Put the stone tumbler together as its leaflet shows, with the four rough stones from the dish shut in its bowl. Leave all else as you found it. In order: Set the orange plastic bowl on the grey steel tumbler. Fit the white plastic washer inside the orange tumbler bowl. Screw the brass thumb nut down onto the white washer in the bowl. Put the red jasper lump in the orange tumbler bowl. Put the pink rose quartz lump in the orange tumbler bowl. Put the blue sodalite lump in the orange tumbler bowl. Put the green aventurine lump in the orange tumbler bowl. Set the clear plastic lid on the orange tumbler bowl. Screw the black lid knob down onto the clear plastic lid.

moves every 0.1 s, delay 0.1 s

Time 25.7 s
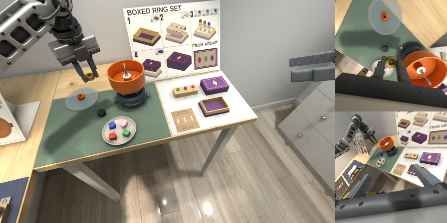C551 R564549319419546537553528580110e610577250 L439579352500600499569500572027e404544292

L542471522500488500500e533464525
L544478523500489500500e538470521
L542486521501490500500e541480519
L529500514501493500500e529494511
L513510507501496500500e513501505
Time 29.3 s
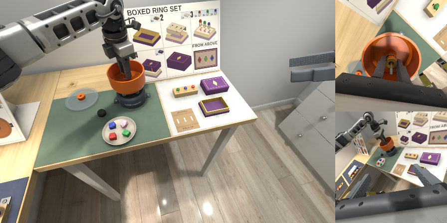C551 R564549319419546537553528580110e610577250 L460589363500600500548500412027e421537302

L500501500500557500500
L500501500501557500500
L500502499501556500500
L501502499500556500500
L501502499500557500500
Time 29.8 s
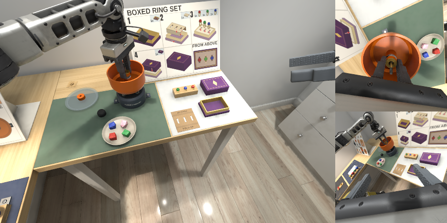C551 R564549319419546537553528580110e610577250 L460589363500600500458501409027e421536302

L500502499500557500500
L500502499500557500500
L500502499500557500500
L500502499500557501500
L500502499500553501500
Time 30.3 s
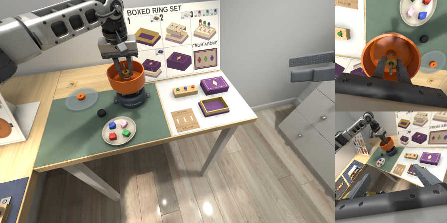C551 R564549319419546537553528580110e610577250 L460589363501600500400500500027e421534302

L500502499500533500500
L500502499499513500500
hold
hold
L500502499500476500510
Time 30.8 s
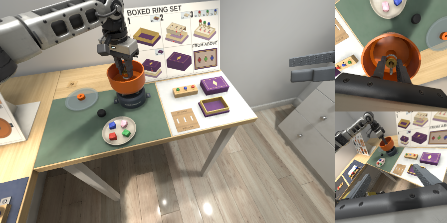C551 R564549319419546537553528580110e610577250 L461589363500600500408500540027e421534303

L500502499500453500509
L500501499499443500500
L500499500499443500500
L501499500500443500500
L501499500500443500500
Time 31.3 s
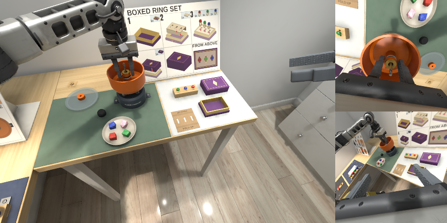C551 R564549319419546537553528580110e610577250 L460589363500600500409500458036e421535302

L500499500500444500500
L500500500500444500500
L500500500500443500500
L500500500500443500500
L500500500500443500500
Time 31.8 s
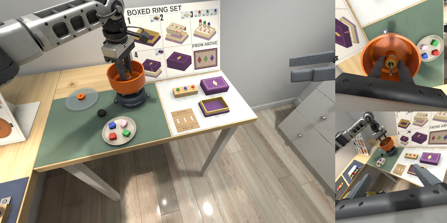C551 R564549319419546537553528580110e610577250 L461589363500600500491500400036e421536302

L500500500500443500500
L500500500500443500500
L500499500500443500500
L500499500500444500500
L500500500500444500500e502505501
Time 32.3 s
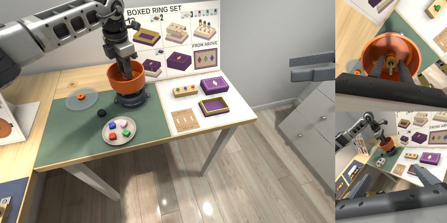C551 R564549319419546537553528580110e610577250 L461589363500600500581500442036e421537302

L500500500500443500500
L500500500500443500500
L500500500500443500500
L501500500500443500500
L501500500500443500500
